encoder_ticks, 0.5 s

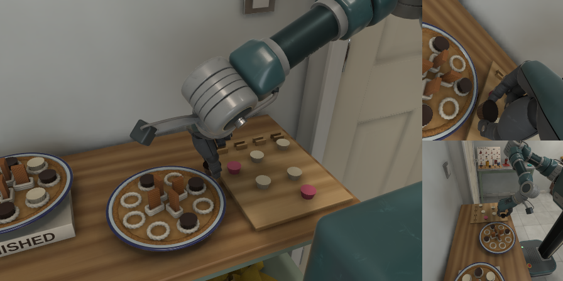R joints 117 14 -111 118 -108 88 -75, 461 29 139, 1 -22 -98, 100 -9 3, 15, tips 15 25 124, 15 64 125, 7 44 64, -10 41 58, -21 41 52. Torso joints 668. Base. Camera 0 232 528, 76 -33 -56, -40 -92 0
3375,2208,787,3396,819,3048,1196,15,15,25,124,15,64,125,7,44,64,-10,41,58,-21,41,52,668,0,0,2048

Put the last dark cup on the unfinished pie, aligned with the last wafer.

3315,2020,824,3185,805,3025,1120,0,16,37,121,17,54,122,7,45,62,-11,43,55,-21,41,52,668,0,0,2048
